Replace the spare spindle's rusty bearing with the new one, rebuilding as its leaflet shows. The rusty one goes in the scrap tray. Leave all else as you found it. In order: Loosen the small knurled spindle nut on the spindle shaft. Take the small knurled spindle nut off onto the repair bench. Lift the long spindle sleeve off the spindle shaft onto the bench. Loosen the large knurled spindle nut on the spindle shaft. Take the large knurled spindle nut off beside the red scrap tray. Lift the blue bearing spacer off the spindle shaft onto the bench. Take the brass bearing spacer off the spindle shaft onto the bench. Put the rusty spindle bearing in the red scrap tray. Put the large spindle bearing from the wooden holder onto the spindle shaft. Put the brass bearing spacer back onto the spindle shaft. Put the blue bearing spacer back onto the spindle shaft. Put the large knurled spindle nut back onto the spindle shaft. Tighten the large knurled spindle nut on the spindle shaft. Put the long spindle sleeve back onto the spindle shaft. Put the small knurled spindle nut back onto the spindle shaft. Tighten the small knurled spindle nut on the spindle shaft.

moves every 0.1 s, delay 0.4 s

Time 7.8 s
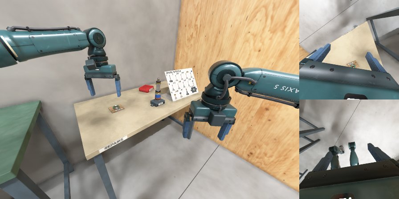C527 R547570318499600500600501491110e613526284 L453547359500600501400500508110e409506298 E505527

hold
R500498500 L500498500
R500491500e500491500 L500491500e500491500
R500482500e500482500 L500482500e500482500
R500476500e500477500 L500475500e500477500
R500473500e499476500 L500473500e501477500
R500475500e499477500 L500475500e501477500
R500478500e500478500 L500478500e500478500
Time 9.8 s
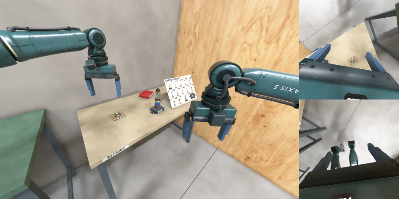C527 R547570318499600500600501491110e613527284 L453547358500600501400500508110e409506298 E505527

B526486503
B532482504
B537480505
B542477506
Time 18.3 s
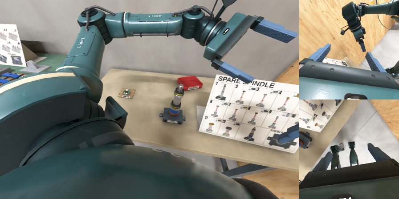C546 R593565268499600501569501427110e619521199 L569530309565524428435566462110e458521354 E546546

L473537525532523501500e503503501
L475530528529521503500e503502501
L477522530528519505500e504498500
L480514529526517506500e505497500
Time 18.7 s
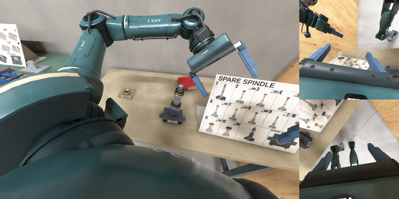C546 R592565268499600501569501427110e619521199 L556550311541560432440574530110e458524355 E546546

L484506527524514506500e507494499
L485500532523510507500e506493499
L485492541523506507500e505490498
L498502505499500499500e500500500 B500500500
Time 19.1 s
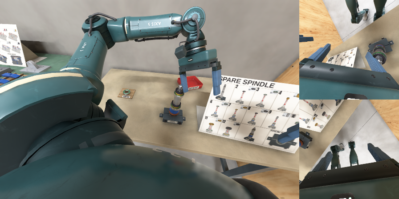C546 R592565268499600501569501427110e619521199 L545564322521587455455550575110e459525355 E546546

L500500505497497498500
L498505507502499502496
hold
hold
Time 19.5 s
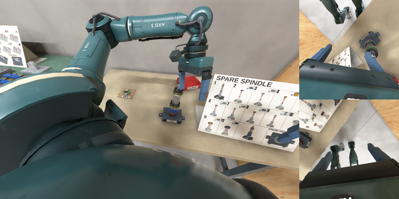C546 R592565268499600501569502427110e618521200 L540567325508595471469530590102e461525357 E546546

R499500502 L500497503
L501492500
L501483500
L501478500503500501500
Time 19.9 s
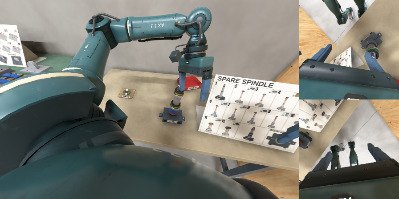C546 R592565268499600501569501427110e619521199 L541567324510594466468535588103e461525356 E546546

L499481507507500502500
L495487516510500503500
L492493522512501503500
L492498524513502504500
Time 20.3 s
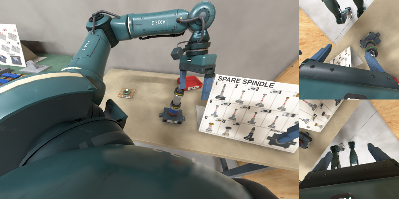C546 R593565268499600501569501427110e619521199 L541564323510594468468533589104e463524355 E546546

L493503524513502504500
L493506522512501504500
L494506518510501503500e497497499
L495505513507501502500e498495498
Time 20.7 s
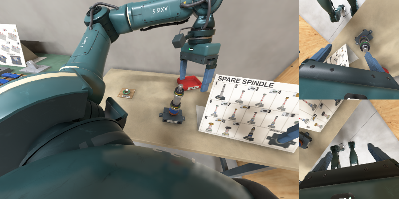C546 R593565268499600501569501427110e619521199 L539558329506598481467520592104e464519354 E546546

L498503508505501501500e499497499
L499501504
L499500502501500500500
hold
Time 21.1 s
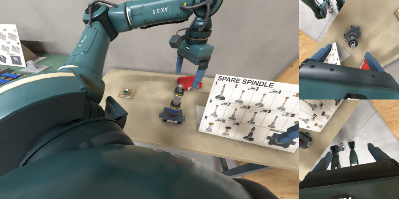C546 R592565268499600501569501427110e619521199 L536560338501600498469503595104e463518354 E546546

hold
hold
L500505500500500500460
L499511500500500500460
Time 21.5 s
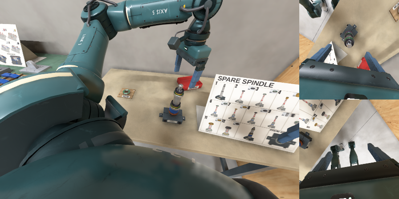C546 R593565268499600501569501427110e619521199 L536560340500600502469498595104e463517354 E546546

L498519500500500500460
L498526500499500500466
L499527500
L499525500
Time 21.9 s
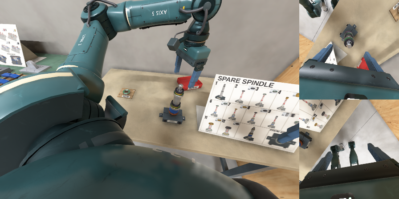C546 R592565268499600501569501427110e619521199 L536562341500600502469498595094e463518354 E546546

L500519499
L500513499
L500507500
hold
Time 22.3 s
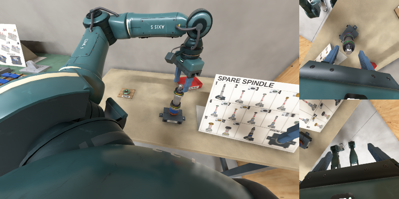C546 R592565268499600501569501427110e619521199 L535572341500600501469499595058e461522355 E546546

hold
L500500500499500500460
L500500500499500500460
L500500500500500500460
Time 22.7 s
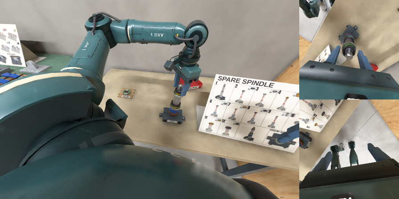C546 R592565268499600501569501427110e619521199 L535577340500600502470499595055e461524355 E546546

L500500500500500500460
L500500501500500500490
L500500501500500500490
L500500500500500500490
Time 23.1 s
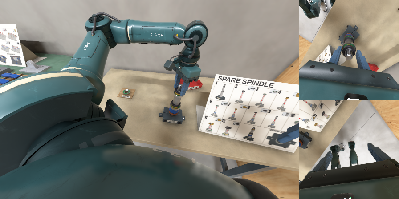C546 R592565268499600501569501427110e619521199 L535577340500600501470499595041e461525355 E546546

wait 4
L500500501500489500500
L500500501500475500500e500496499
L500499501500459500500
L500499501500446500500
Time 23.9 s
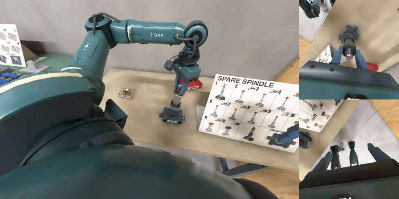C546 R592565268499600501569501427110e619521199 L535577340500600501470499595039e461525355 E546546

L500500501500440500500e500493498
L499500501500439500500
L499500501500440500500
L499500501500439500500
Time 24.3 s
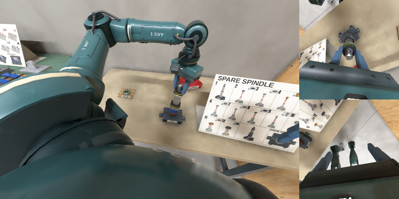C546 R592565268499600501569501427110e619521199 L535577340500600501434499575039e461524355 E546546

L499500501501440500500e500492498
L498500501500440500500
L498500501500440500500
L497500501500439501500
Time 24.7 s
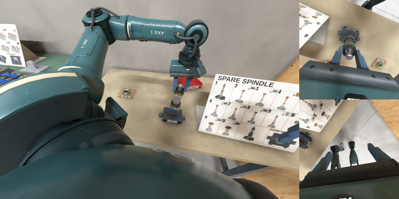C546 R592564268499600501569501427110e619521199 L535576340500600500400500498039e461521355 E546546

L497500501500439501500e500491497
L497500500500440501500
L497500500500441501500
L497500499500440501500
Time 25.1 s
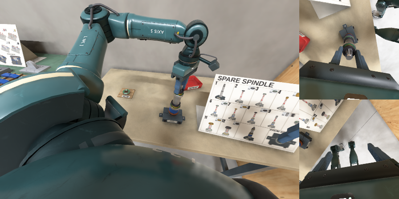C546 R592565268499600501569501427110e619521199 L535576340500600500436500423039e461519354 E546546

L497500499500440501500e500492497
L497500499500440501500
L498500498499440501500
L498500498499440501500e501491497
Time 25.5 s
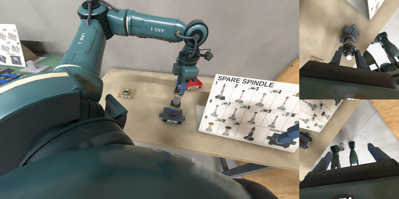C546 R592565268499600501569501427110e619521199 L535576340501600500518500402039e461516353 E546546

L498500498499440501500
L499500497500440500500
L499500497500440500500
L499500497499442500500e501491496
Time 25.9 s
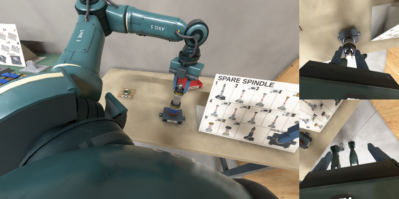C546 R592564268499600501569501427110e619521199 L535576341501600501586500449039e461514352 E546546

L500500497499453500500
L500500497499466500500
L500500498499481500500
hold
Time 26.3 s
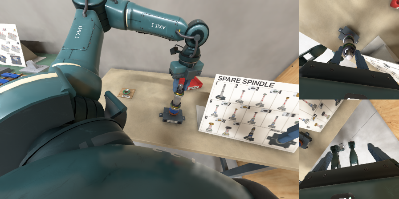C546 R592565268499600501569501427110e619521199 L535576341500600502595500533039e461510351 E546546

hold
L501500498499500500511
L501500498499502500500
L501500498500512500500
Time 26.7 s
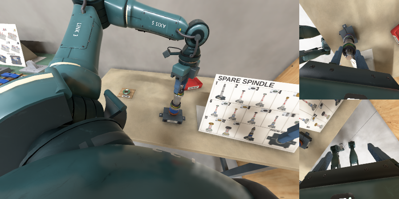C546 R592565268499600501569501427110e619521199 L535576341500600501573499568039e462508350 E546546

L500501499500524500500
L499501500500540500500
L500500500500552500500e498506503
L500500500500558500500
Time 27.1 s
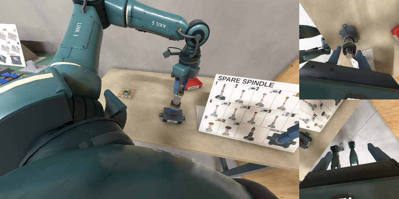C546 R592565268499600501569501427110e619521199 L535576340500600501575500566050e462508350 E546546

L500500500500559500500
L500500500499559500500e499508503
L500500500500560500500
L500500500500559500500
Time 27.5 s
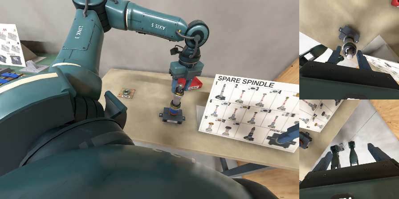C546 R592565268499600501569501427110e619521199 L535577340500600501599500510050e462511351 E546546

L500500500500559500500e500506502
L500500500500560500500
L500499500500559500500
L500500500500560500500e500506502
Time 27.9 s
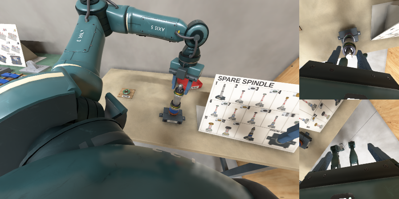C546 R592565268499600501569501427110e619521199 L535577340500600501573500431050e461514352 E546546

L500500501500559500500
L500500500500559500500
L500500500500559500500e501505501
L500500500500560500500
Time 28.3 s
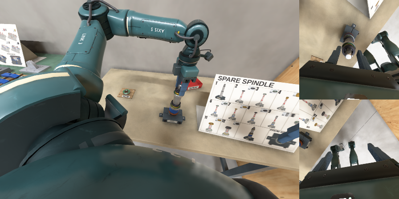C546 R593565268499600501569501427110e619521199 L535576340500600500495500400050e461517353 E546546

L500500500500560500500
L500500500500559501500e501505502
L500500501500559501500
L500500500500560500500e501504501
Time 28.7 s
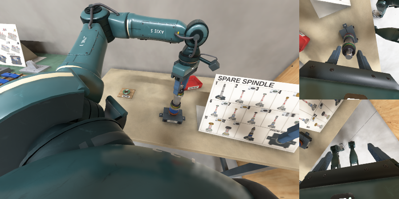C546 R593565268499600501569501427110e619521199 L535576340500600501421500438050e461519354 E546546

L500500500500560500500
L500500500500560500500e500504501
L500500500500557500500
L500500500500547500500
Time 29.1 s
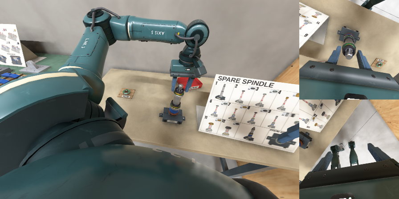C546 R592565268499600501569501427110e619521199 L535576340499600501402499519050e462522355 E546546

L500501500500534500460
L500500501500518500460
L500500500500505501460
L500500500500490500490e500496499
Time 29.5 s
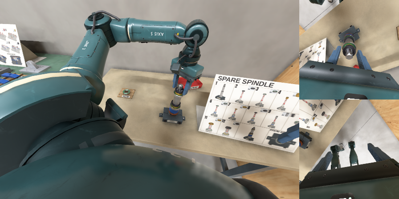C546 R592565268499600501569501427110e619521199 L535576340500600501449499586050e461524355 E546546

L500500500500476500490
L500500500500459500490
L500500500500447500500e500495499
L500500500500442500500
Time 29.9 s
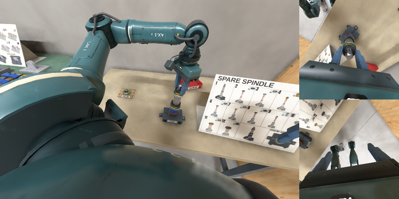C546 R592565268499600501569501427110e619521199 L535576340500600501468499595039e462525355 E546546

L500499500500440500500
L500499500500440500500e500494498
L500499500500441500500
L500499500500440500500
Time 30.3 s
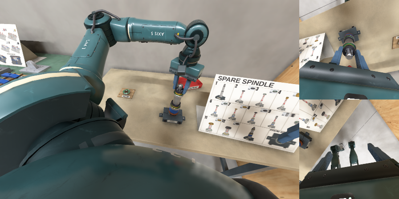C546 R593565268499600501569501427110e619521199 L535577340500600501419499559039e461523355 E546546

L500499500500441500500e500492498
L500499500500440500500
L499500500500441500500
L499500500500440500500
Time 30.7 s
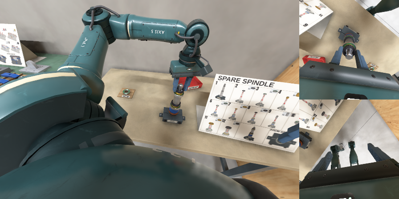C546 R592564268499600501569501427110e619521199 L535576340500600500403500477039e461521354 E546546

L499500500500440500500e499494498
L499500500500440500500
L499500500500440500500
L499500500500440500500e500491497
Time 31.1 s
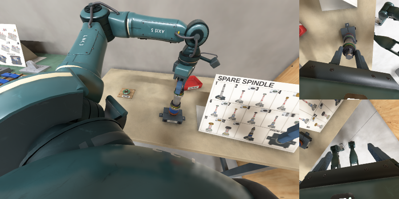C546 R592565268499600501569501427110e619521199 L535576340500600500455500411039e461518354 E546546

L499500499500440500500
L499500499500440501500
L499499499500440501500
L499499499500440500500e501491496
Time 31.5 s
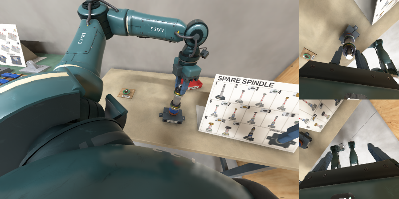C546 R592565268499600501569501427110e619521199 L535576340501600500539500408039e461516353 E546546

L499499499500440500500
L500499499500441500500
L500500499499443500500e502490496
L500500499499453500500
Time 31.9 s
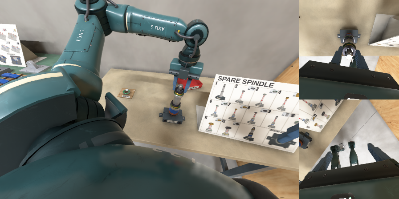C546 R592565268499600501569501427110e619521199 L535576340500600501595500470039e461513352 E546546

L500500499500466500500
L500500499500481500500
hold
hold
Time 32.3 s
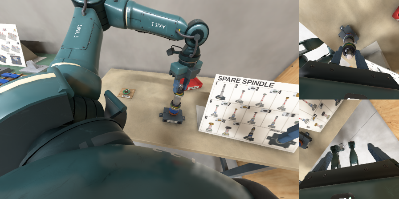C546 R593565268499600501569501427110e619521199 L535576341500600501587499550039e461509350 E546546

hold
L500500499500501500511
L500500499500503500500
L500500500500512500500
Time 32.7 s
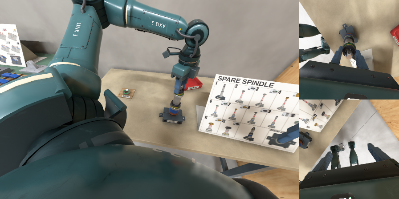C546 R592565268499600501569501427110e619521199 L535576340500600501572499569039e462508350 E546546

L500500501500524500500
L500500501500540500500
L500500500500552500500
L500500500500558500500e500508503
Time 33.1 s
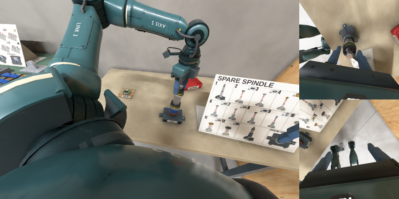C546 R592565268499600501569501427110e619521199 L535576340500600501575499566050e462508350 E546546

L500500500500559500500
L500500500500559500500
L500500500500560500500e500506502
L500500500500560500500
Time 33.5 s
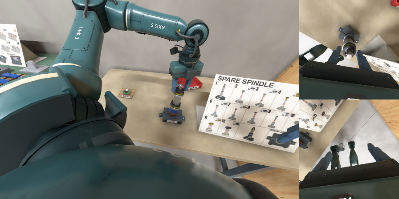C546 R592565268499600501569501427110e619521199 L535576340500600501599500511050e461511351 E546546

L500500500500559500500
L500500500500559500500e500506502
L500500500500560500500
L500500500500559500500
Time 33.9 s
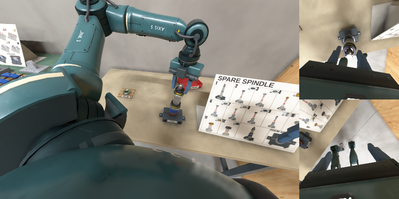C546 R593565268499600501569501427110e619521199 L535576340500600500573500432050e461514352 E546546

L500500500500560500500e500505502
L500500500500560500500
L500500500500559500500
L500501500500559500500
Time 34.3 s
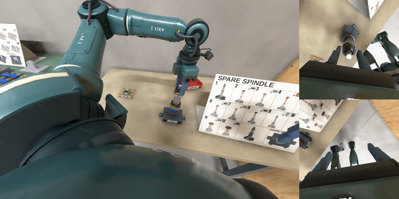C546 R592564268499600501569501427110e619521199 L535576340500600500496500400050e461516353 E546546

L500500500500560500500e500504501
L500500500500559500500
L500500500500560500500
L500500500500559500500e501504501
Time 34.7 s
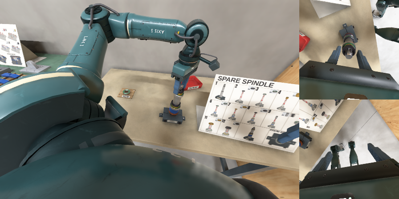C546 R592565268499600501569501427110e619521199 L535576340500600500421500439050e461519354 E546546

L500500500500559500500
L500500500500560501500
L500500500500557501500e501503501
L500500500500547500500
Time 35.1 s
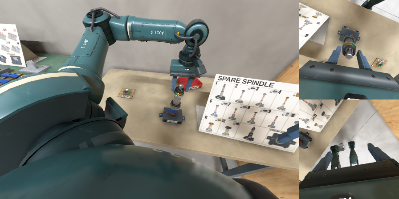C546 R592565268499600501569501427110e619521199 L535576340500600500402500520050e461522355 E546546

L500500500500534500460
L500500500500519500460
L500500500500505500460
L500500500500490500490
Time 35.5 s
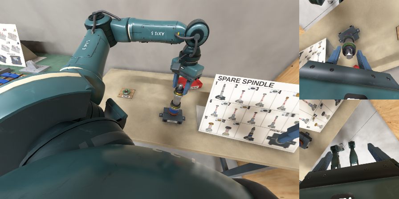C546 R592565268499600501569501427110e619521199 L535576340499600501448499586050e462523355 E546546

L500500500500476500490
L500500500500460500490e499495499
L500500500500447500500
L500500500500442500500
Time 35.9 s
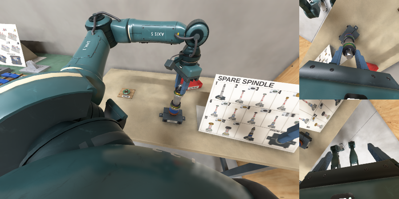C546 R592565268499600501569501427110e619521199 L535576340500600501468499595039e462524355 E546546

L500500500500440500500e500493498
L500500500501440500500
L500500500501440500500
L500500500500441500500
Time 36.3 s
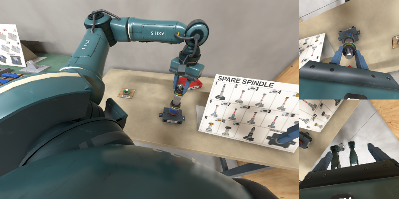C546 R592565268499600501569501427110e619521199 L535576340499600500419499558038e462523355 E546546

L500500500500441500500e500493498
L500500500500441500500
L499500500500440500500
L499500500500440500500
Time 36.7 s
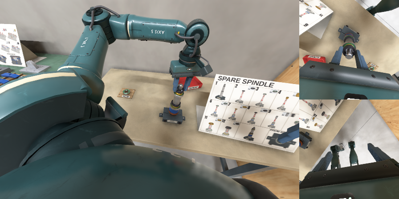C546 R592565268499600501569501427110e619521199 L535576340500600501403500476038e461521354 E546546

L499500500500440500500e499493498
L499500500500440500500
L499500500500440500500
L499500500500440500500e500492497
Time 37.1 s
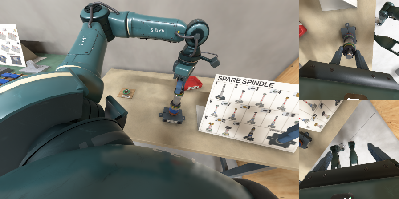C546 R592565268499600501569501427110e619521199 L535576340500600500455500411038e461518354 E546546

L499500499500440500500
L499500499500440501500
L499500499500440501500
L500500500500440500500e501491496
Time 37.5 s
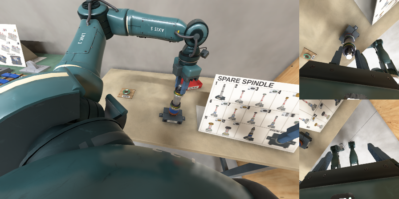C546 R592565268499600501569501427110e619521199 L535576340501600500539500408038e461516353 E546546

L500500500500441500500
L500500500500441500500
L500500500500443500500e502490496
L500500500500453500500
